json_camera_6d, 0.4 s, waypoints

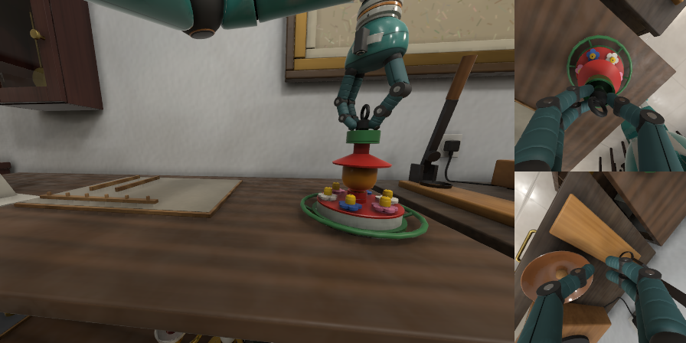R 520 -65 287, -13 84 53, -53 -51 68, 15, tips 0 -17 145, 12 16 147, -12 16 147. L 190 -88 301, -2 99 16, 45 16 -88, 15, tips 0 16 144, 12 -17 146, -12 -15 145. Base. Head 31 10. Camera 145, 0 -99 -17
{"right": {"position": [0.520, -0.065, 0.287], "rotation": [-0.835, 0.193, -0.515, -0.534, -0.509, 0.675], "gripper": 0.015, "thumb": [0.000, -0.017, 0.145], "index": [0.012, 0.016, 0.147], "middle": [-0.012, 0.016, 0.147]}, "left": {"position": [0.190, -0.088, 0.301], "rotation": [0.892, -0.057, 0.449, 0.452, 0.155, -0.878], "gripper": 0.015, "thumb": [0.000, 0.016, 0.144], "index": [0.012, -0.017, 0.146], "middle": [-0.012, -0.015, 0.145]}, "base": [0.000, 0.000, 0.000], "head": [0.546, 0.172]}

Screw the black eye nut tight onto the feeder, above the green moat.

{"right": {"position": [0.520, -0.065, 0.288], "rotation": [-0.835, 0.193, -0.515, -0.534, -0.509, 0.675], "gripper": 0.015, "thumb": [0.000, -0.017, 0.145], "index": [0.012, 0.016, 0.147], "middle": [-0.012, 0.016, 0.147]}, "left": {"position": [0.189, -0.085, 0.302], "rotation": [0.904, 0.086, -0.418, -0.427, 0.150, -0.892], "gripper": 0.000, "thumb": [0.000, -0.007, 0.133], "index": [0.012, 0.003, 0.138], "middle": [-0.012, 0.001, 0.139]}, "base": [0.000, 0.000, 0.000], "head": [0.544, 0.172]}
